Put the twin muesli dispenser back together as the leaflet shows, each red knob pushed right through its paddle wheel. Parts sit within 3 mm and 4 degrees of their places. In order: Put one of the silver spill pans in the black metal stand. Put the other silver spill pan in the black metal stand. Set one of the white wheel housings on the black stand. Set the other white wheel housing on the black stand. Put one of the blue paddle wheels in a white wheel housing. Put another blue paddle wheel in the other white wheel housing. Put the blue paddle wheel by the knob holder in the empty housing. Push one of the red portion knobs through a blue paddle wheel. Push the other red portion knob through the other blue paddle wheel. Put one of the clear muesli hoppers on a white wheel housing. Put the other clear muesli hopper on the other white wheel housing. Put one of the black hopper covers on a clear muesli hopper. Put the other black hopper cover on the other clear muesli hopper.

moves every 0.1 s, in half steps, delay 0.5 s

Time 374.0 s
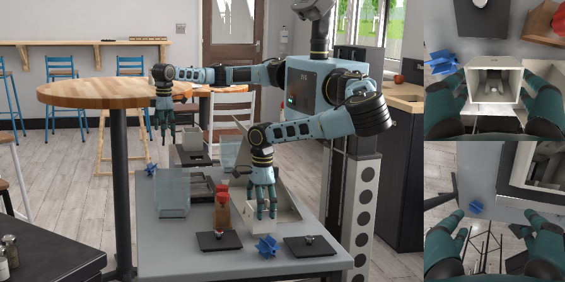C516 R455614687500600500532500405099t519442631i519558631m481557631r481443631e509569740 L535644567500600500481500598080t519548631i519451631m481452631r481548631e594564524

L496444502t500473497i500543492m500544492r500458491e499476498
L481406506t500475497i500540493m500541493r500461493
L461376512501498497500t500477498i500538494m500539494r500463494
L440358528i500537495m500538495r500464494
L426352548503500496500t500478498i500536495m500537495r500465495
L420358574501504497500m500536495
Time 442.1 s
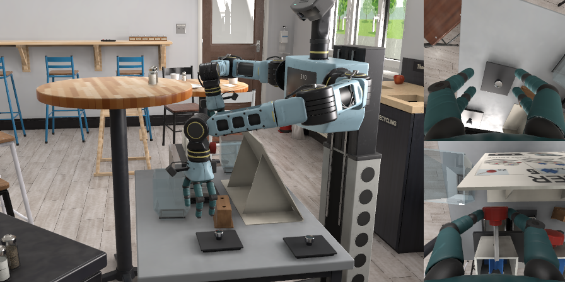C516 R508611680516599502515500401032t519478630i519526635m481573627r481426627e519560753 L491633545501600500461501592067t518541631i519459631m481458631r481541631e565561536

hold
hold
R502498499
R504498498
hold
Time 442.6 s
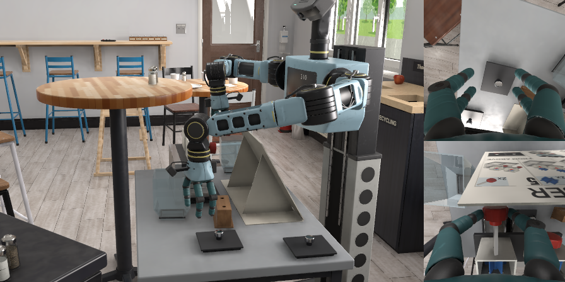C516 R510611680512599502515500401034t519477630i519528636m481573627r481426627e520560754 L491633545501600500461501592067t518541631i519459631m481458631r481541631e565561536

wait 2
R500510500499500498500
R498522501
R496532502500500496500
R496532502500500496500
R494524501
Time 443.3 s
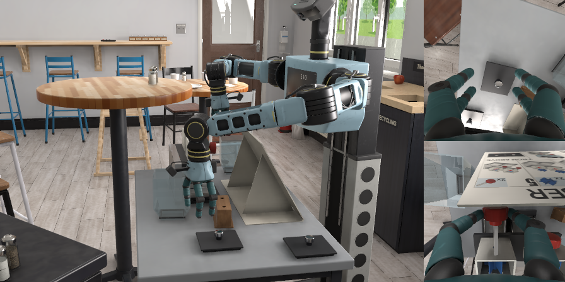C516 R510611680512599502515500401034t519477630i519528636m481573627r481426627e520560754 L491633545501600500461501592067t518541631i519459631m481458631r481541631e565561536

R490512499
R485504497
R480500497
R473500497
R465500494
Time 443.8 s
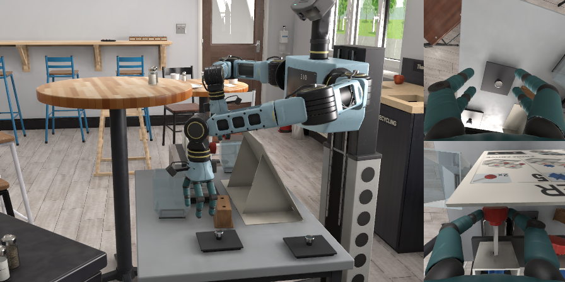C516 R509616680514599502515499401034t519477630i519528636m481573627r481426627e520562754 L491633545501600500461501592067t518541631i519459631m481458631r481541631e565561536

R458500494498500501500
R450498493496500500500
R449498494494500501500
R450498493494500501500e486494487
R458500494 Le496496502
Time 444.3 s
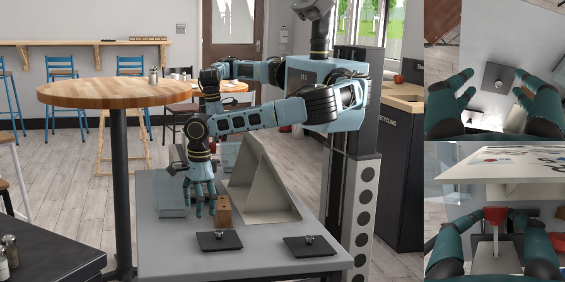C516 R505617679515599502515499401034t519477630i519528636m481573627r481426627e519562752 L491633545501600499461501592067t518541631i519459631m481458631r481541631e565561536

R465500494
R475500496
R483500498
R490500499500500500500
hold
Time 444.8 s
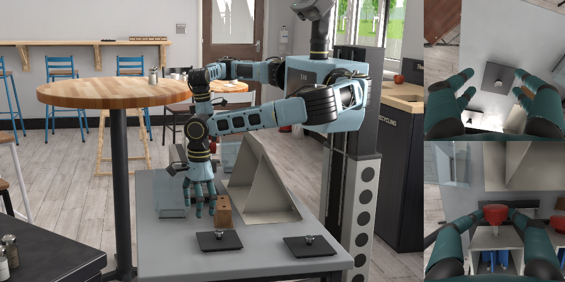C516 R496617678515599499515496401034t519477630i519528636m481573627r481426627e517562750 L491633545501600499461501592067t518541631i519459631m481458631r481541631e565561536

hold
hold
hold
R500500500
R500502500
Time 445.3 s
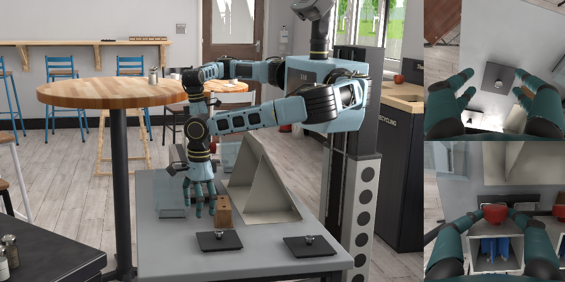C516 R491617677515599498515496401034t519477630i519528636m481573627r481426627e515561748 L491633545501600499461501592067t518541631i519459631m481458631r481541631e565561536

R500504500
R500502500
hold
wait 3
Rt500499501i500491499m500502500r500497499
R503498501t500501500i500501500m500501500r500501500
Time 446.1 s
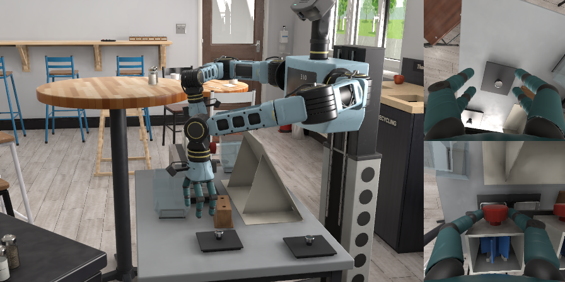C516 R490618677515599498515496401034t519477630i519528636m481573627r481426627e515562748 L491633545501600500461501592067t518541631i519459631m481458631r481541631e565561536

Rt500499500i500503500m500502500r500501500
Rt500497499i500505499m500501500r500501500
Rt500483500i500512496m500498501r500502501
Rt500466500i500529494m500495503r500504503
Rt500465500i500536495m500493503r500506503
Rt500477500i500527497m500494503r500506503
Rt500490500i500513499
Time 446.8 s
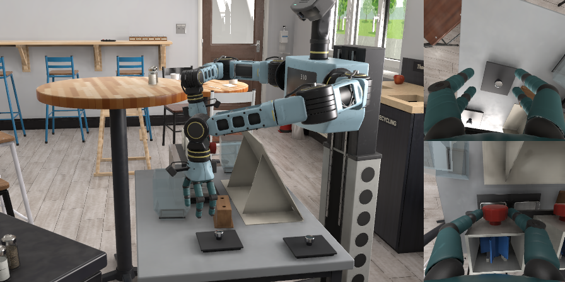C516 R490618677515599498515496401038t519475631i519530636m481574627r481426627e515562748 L491633545501600500461501592067t518541631i519459631m481458631r481541631e565561536

Rt500497500
R503498501m500498501r500502501
hold
R503486501i500499500
R503470501
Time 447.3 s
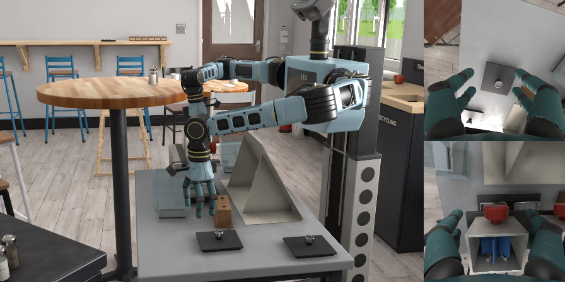C516 R490618677515599498515496401110t519437631i519563631m481569630r481431629e515562748 L491633545501600500461501592067t518541631i519459631m481458631r481541631e565561536

R503450501
R503432501
R497428504
R488438511500500504500
R468456525500500509500
R444474540502500515500
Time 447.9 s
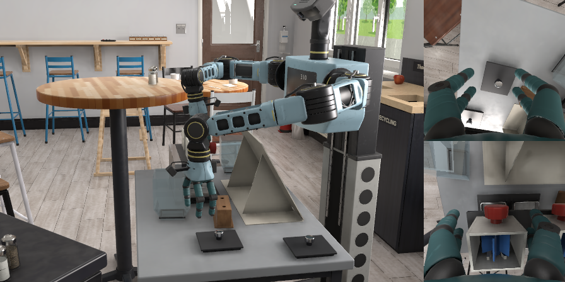C516 R490616677515599498515496401111t519434631i519566631m481566631r481434631e515561748 L491633545501600500461501592067t518541631i519459631m481458631r481541631e565561536

R430488550502500517500
R424500553503500519500
R434510546502500517500
R450520534502500515500
R469522522501500511500
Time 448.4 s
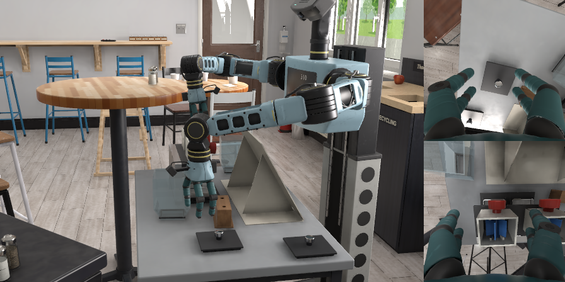C516 R488604679513599498515496401111t519434631i519566631m481566631r481434631e515558748 L491633545501600500461501592067t518541631i519459631m481458631r481541631e565561536

hold
hold
R501502502
hold
hold
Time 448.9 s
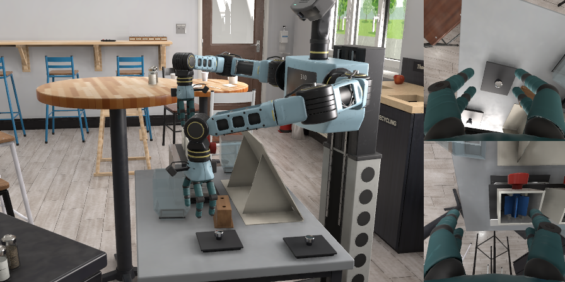C516 R475604688503600499516499401111t519434631i519566631m481566631r481434631e517559751 L491633545501600500461501592067t518541631i519459631m481458631r481541631e565561536

R502510499
R504520498
R504526498502500499500
R503524501
R500518504
R500510509
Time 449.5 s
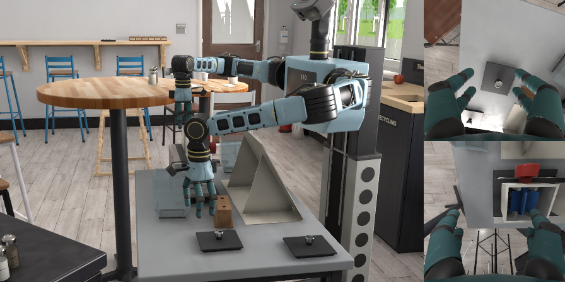C516 R473607689500600500516500401111t519434631i519566631m481566631r481434631e518559751 L491633545501600500461501592067t518541631i519459631m481458631r481541631e565561536

R500504512
R500500512
R501500511
hold
hold
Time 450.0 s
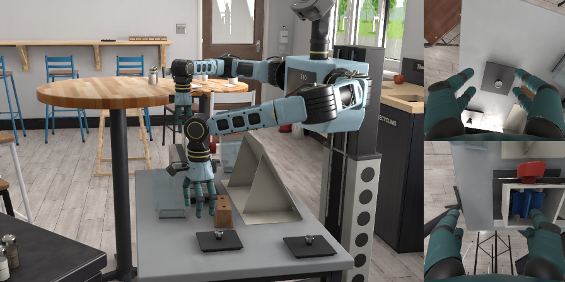C516 R473611689501600500516500401111t519434631i519566631m481566631r481434631e518560751 L491633545501600500461501592067t518541631i519459631m481458631r481541631e565561536

R502498504
hold
hold
hold
R502472499 L498484508t500506500i500494500m500495500r500506500
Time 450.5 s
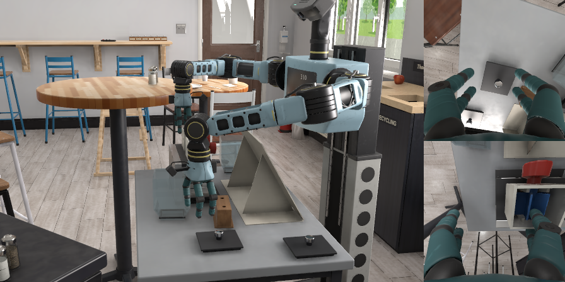C516 R472612691500600500516500401111t519434631i519566631m481566631r481434631e519561752 L491633545501600500461501592067t518541631i519459631m481458631r481541631e565561536

R504448495500498500500 L492466518t500518500i500482500m500483500r500518500
R515428482500492500500 L486444533t500523500i500476500m500476500r500524500
R531424469500482500500 L483430539501500502500
R542428456500476500500e482478480 L483428539
R546440452500472500500e482478480 L485440536
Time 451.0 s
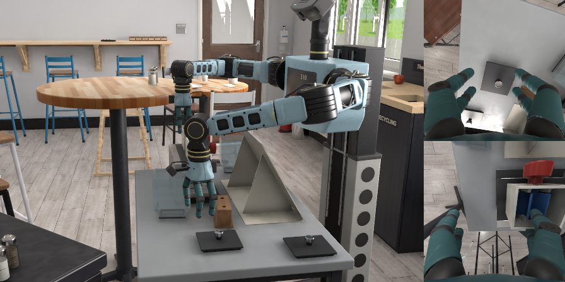C516 R472612692500600500516500401111t519434631i519566631m481566631r481434631e519560752 L491633545501600500461501592067t518541631i519459631m481458631r481541631e565561536

R535460465500478500500e486484483 L490458524t500501500
R522480478e491490489
hold
hold
hold
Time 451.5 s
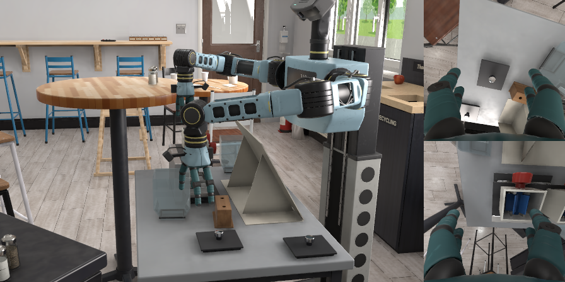C516 R476600688500600500523500403111t519434631i519566631m481566631r481434631e517558751 L488624550500600500461500592112t518565631i519435631m481435631r481565631e563557537

hold
hold
hold
L504500498
hold
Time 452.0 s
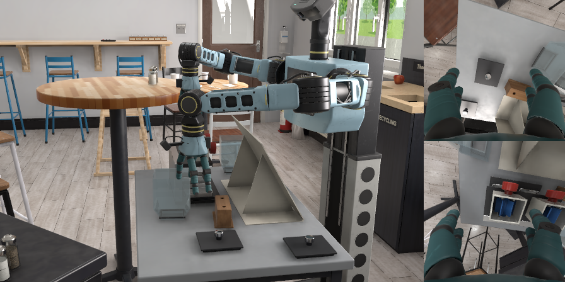C516 R480595683500600500532500405111t519434631i519566631m481566631r481434631e516555749 L486618553500600500461500592112t518566631i519434631m481434631r481566631e562555539

L504500498
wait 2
B499500496
B497500484
B495499467
B492499452
B490499441
B489500436
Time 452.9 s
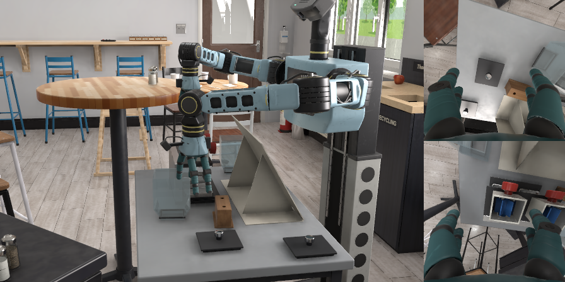C516 R480595683500600500532500405111t519434631i519566631m481566631r481434631e516555749 L486619553500600500461500592112t518566631i519434631m481434631r481566631e562555539

R503498501 B489500436
B490499441
B492499451
B495500465
B498500482
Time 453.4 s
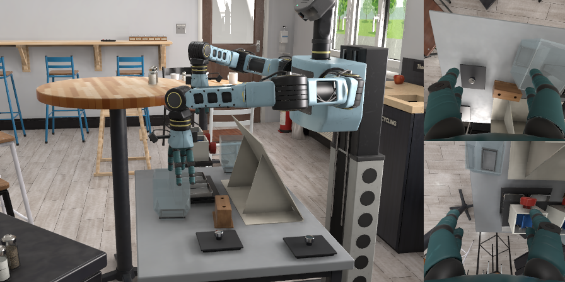C516 R492595707500600500514500401111t519434631i519566631m481566631r481434631e539555765 L474618578500600500479500598112t518566631i519434631m481434631r481566631e545555550

hold
hold
hold
hold
hold
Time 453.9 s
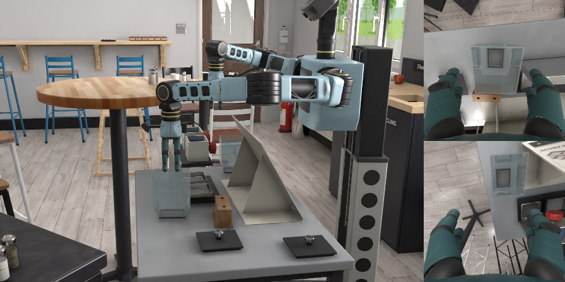C516 R505595725500600500498500400111t519434631i519566631m481566631r481434631e560555774 L468618601500600500494500600112t518566631i519434631m481434631r481566631e534555561

hold
hold
L504512500
L505524502
L506540503
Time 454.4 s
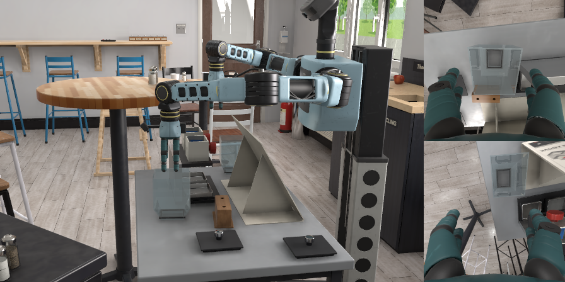C516 R505595725500600500498500400111t519434631i519566631m481566631r481434631e561555775 L467619601500600500495500600112t518566631i519434631m481434631r481566631e533555561

L506548503
L505546502500502500500
L504538500
L502524499
hold
L502504499
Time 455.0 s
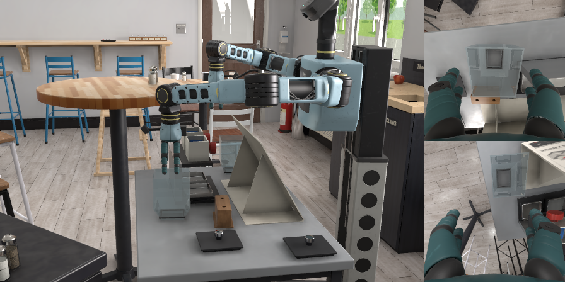C516 R505595725500600500498500400111t519434631i519566631m481566631r481434631e561555775 L468622601500600500494500600112t518566631i519434631m481434631r481566631e533556561

hold
hold
hold
Lt500488500i500512500m500512500r500487500
hold
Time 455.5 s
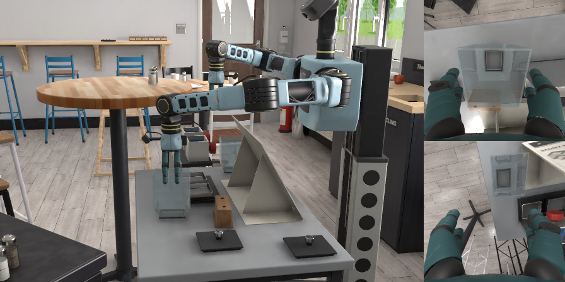C516 R505595725500600500498500400111t519434631i519566631m481566631r481434631e561555775 L468629601500600500495500600112t518566631i519434631m481434631r481566631e532559562

Lt500491500i500509500m500509500r500492500
Lt500493503i500514504m500514504r500487504
Lt500478504i500538504m500538504r500463504
Lt500462502i500559497m500559497r500442496
L504488500t500461501i500560495m500560495r500440494
L503470501
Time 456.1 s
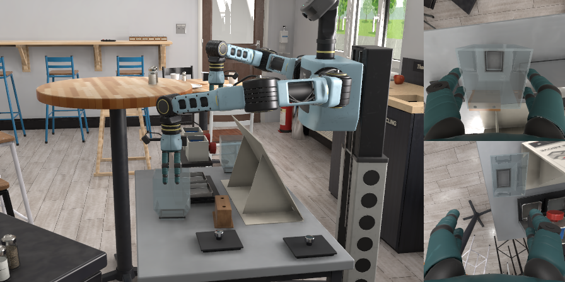C516 R505595725500600500498500400111t519434631i519566631m481566631r481434631e561555775 L468629601500600500495500600103t518559630i519439630m481440630r481559630e532560562

L502450499i500560494
L503436501m500560494
L503442501
L502460499
hold
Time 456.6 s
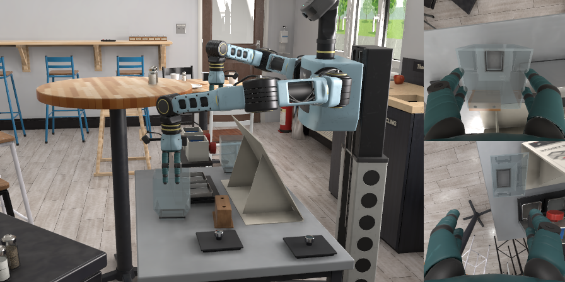C516 R505595725500600500498500400111t519434631i519566631m481566631r481434631e561555775 L468628601500600500495500600100t518558632i519442632m481442632r481558632e533559562

hold
hold
hold
hold
hold
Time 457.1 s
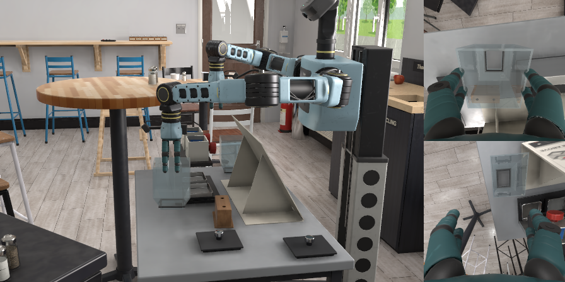C516 R505595725500600500498500400111t519434631i519566631m481566631r481434631e561555775 L468619601500600500495500600100t518558632i519442632m481442632r481558632e533556561

R502496499 L504494500
R502488499e497490499 L504488500e497488504
R502476499e497478499 L503476501e497476504
R504462500e497464499 L502462499e497462506
R504450500e497454499 L502448499e497452504
R503438501e496446497 L504436498e497444504
R502432499e496440497 L504430500e497440504
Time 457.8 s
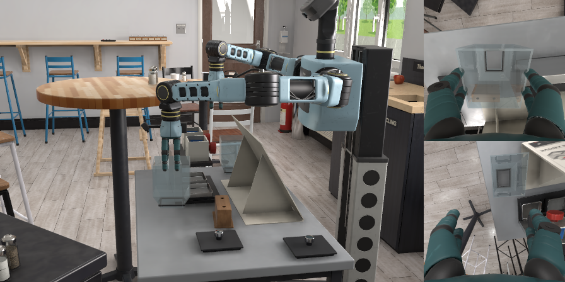C516 R505595725500600500498500400111t519434631i519566631m481566631r481434631e561555775 L468618601500600500495500600100t518558632i519442632m481442632r481558632e533555561

R502438499e496442497 L504436500e497444504
R504444498e496448497 L503444501e497448504
R502446499e497448499 L502446499e496448505
R503440501e497444499 L502440499e497444504
R503438501e497440499 L502436499e497440504
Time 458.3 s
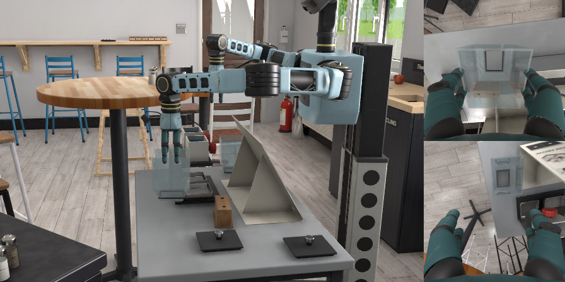C516 R505586725500600500498500400111t519434631i519566631m481566631r481434631e561546775 L468610601500600500495500600100t518558632i519442632m481442632r481558632e533545561

R504438500e497438499 L504436500e497440504
R504436498e496436497 L504434500e497438504
R504436498e496438497 L504436500e497440504
R502440499e496442497 L502440499e497442504
R502442499e497442499 L502440499e496442505
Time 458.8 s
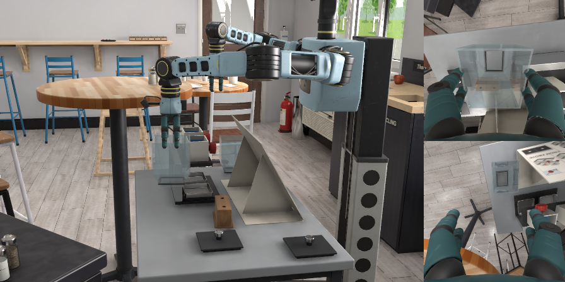C516 R505575725500600500498500400111t519434631i519566631m481566631r481434631e561537775 L468599601500600500495500600100t518558632i519442632m481442632r481558632e533537561

R502440499e497440499 L502440499e496442505
R503438501e497438499 L503436501e497440504
R504436500e497438499 L504436500e497438504
R504438500e497438499 L504436500e497438504
R504444500e497440499 L504442498e496440505
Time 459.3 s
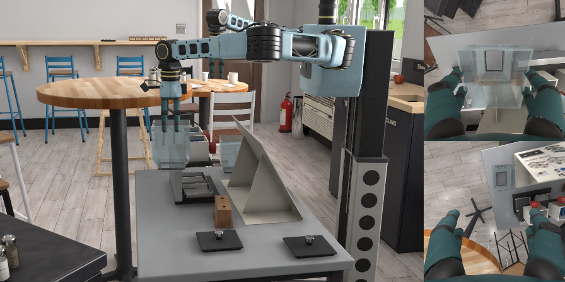C516 R505563725500600500498500400111t519434631i519566631m481566631r481434631e561525775 L468587601500600500495500600100t518558632i519442632m481442632r481558632e533525561

R502454499e497446499 L502452499e497446506
R502466499e497460499 L502466499e497462506
hold
hold
hold
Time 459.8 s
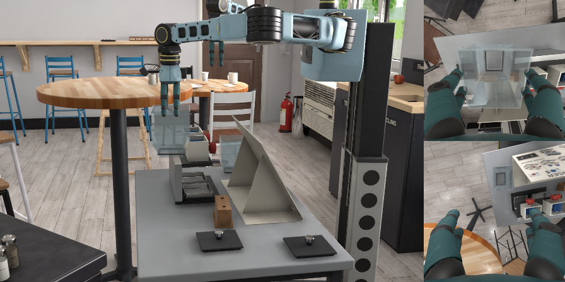C516 R505551725500600500498500400111t519434631i519566631m481566631r481434631e561513775 L468575601500600500495500600100t518558632i519442632m481442632r481558632e533513561

L504494500
hold
hold
hold
L510496515500514500500
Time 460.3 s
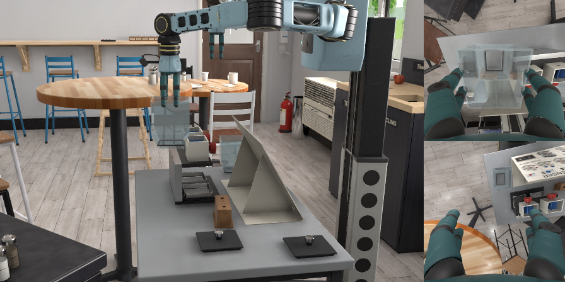C516 R505545725500600500498500400111t519434631i519566631m481566631r481434631e561506775 L468569601500600500495500600100t518558632i519442632m481442632r481558632e533505561

L517494532500532500500
L527494558500556500500
L536492578500576500500
L545492594500592500500
L550492603500600500500
L552492606500604500500
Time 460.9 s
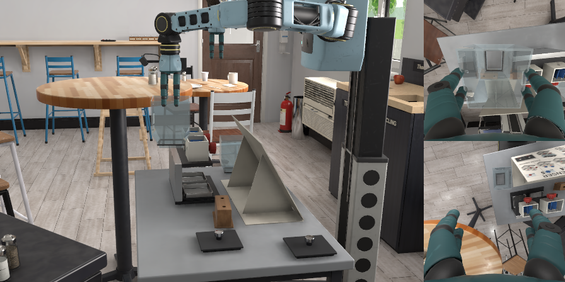C516 R505545725500600500498500400111t519434631i519566631m481566631r481434631e561506775 L468569602500600500499500600100t518558632i519442632m481442632r481558632e533505561

L550492607502606499500
L551492604502604499500
L549492601502600499500
L544492588500588500500
L537494571500572500500t500461500m500559494
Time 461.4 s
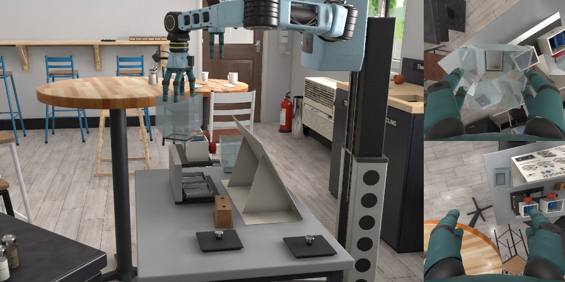C516 R505545725500600500498500400111t519434631i519566631m481566631r481434631e561506775 L476568619500600499552501585100t518558632i519442632m481442632r481558632e530505566

L526506547500550500500
L515518528502530499500e492506523
L509518511e494504515
hold
L504504498
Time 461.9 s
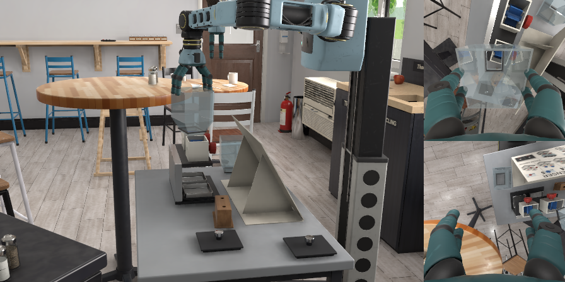C516 R505545725500600500498500400111t519434631i519566631m481566631r481434631e561506775 L485567639500600499594501533100t518558632i519442632m481442632r481558632e527505576

L504500498
hold
hold
L504508495
L505516493498502501500
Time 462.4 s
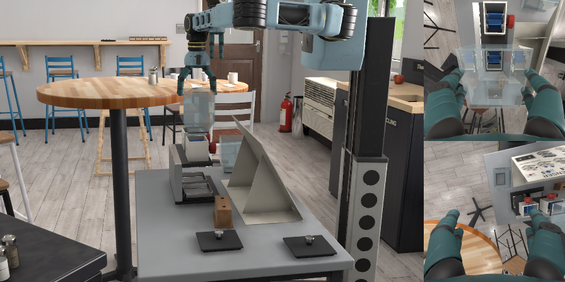C516 R505545725500600500498500400111t519434631i519566631m481566631r481434631e561505775 L487570644500600500599500516100t518558632i519442632m481442632r481558632e526505578

L505522493
L503522494
L503520496
L504518498
L504516498
L504514498
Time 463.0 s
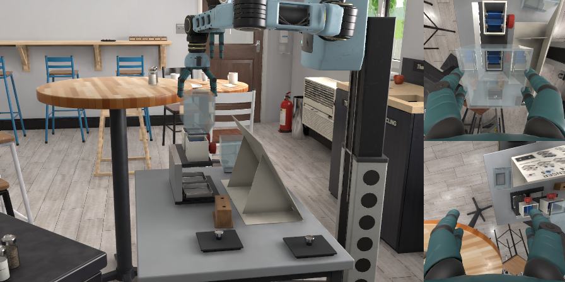C516 R505545725500600500498500400111t519434631i519566631m481566631r481434631e561505775 L487571643500600500599500516100t518558632i519442632m481442632r481558632e526506578

L503510496
hold
hold
hold
hold
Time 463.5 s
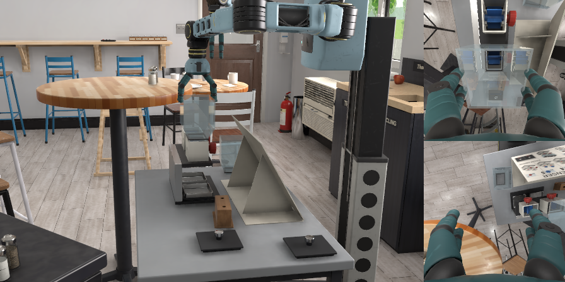C516 R505545725500600500498500400111t519434631i519566631m481566631r481434631e561505775 L487575643500600499599500515100t518558632i519442632m481442632r481558632e526508578

R509522495 Lt500480503i500531503m500530503r500469503
R518548490500498500500 Lt500499500i500499500m500499500r500499500
R530584484 L504502498t500502500i500498500m500498500r500502500
R539612479500496500500 L502498499t500504500i500497500m500497500r500504500
R546636475500494500500 L502478499t500504501
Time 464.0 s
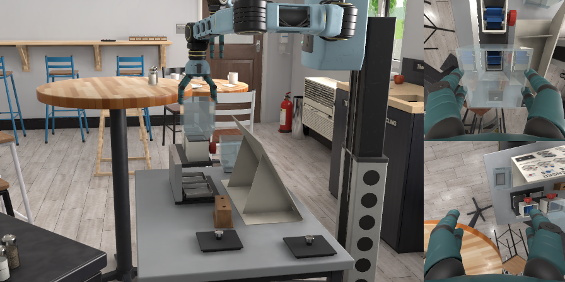C516 R505545725500600500498500400111t519434631i519566631m481566631r481434631e561505775 L487576643500600499599500515100t518558632i519442632m481442632r481558632e526508578

R549648473 L504458495500498500500
R553654471498494501500 L514448481501488502500t500502500i500499500m500499500r500502500
R554656470498494501500 L526452460499474503500t500502500i500498500m500498500r500502500
R554656470498494501500e498542496 L543466433500454504500t500502499r500502499
R552656469498494501500e486544487 L556484407500438504500i500498499m500498499r500502499
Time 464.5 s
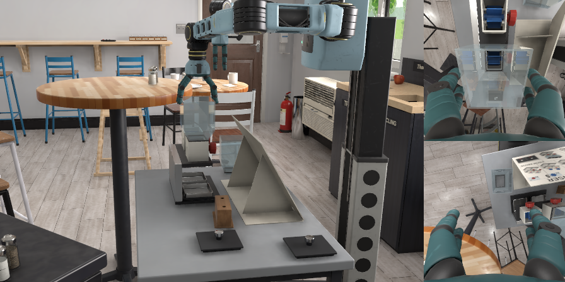C516 R509559723500600500499500400111t519434631i519566631m481566631r481434631e563509776 L487576643500600499599500515108t518561632i519437632m481437632r481562632e526508578

R544654471 L568512392502426504500
R534648474 L574540386503420501500
R524628482 L575566388503418496500
R515602490 L575584392502420495500
R509566495 L572596399502424495500
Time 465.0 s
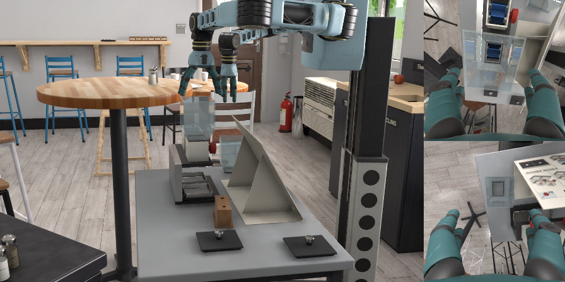C516 R518590718501600500503500400111t519434631i519566631m481566631r481434631e565517776 L491568637498600499595502531112t518565632i519435632m481435632r481565632e528504572

L567596406502430495500e569532435
L558586422501442497500
L547568440501454497500
L530544463499472498500
hold
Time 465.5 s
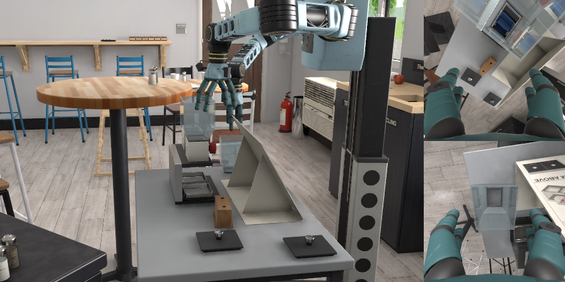C516 R524616714501600500505500400111t519434631i519566631m481566631r481434631e561527773 L504578615498600500566502575112t518566631i519434631m481434631r481566631e541507551

hold
L504502498500498500500
hold
hold
R503512501
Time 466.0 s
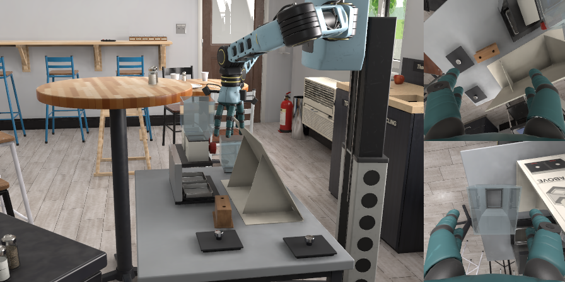C516 R524618714500600500505500400111t519434631i519566631m481566631r481434631e560529772 L514593602500600500537500593112t518566631i519434631m481434631r481566631e552513541

R504526500
R504540500
R504548500501500502500
R504546500
R503538501
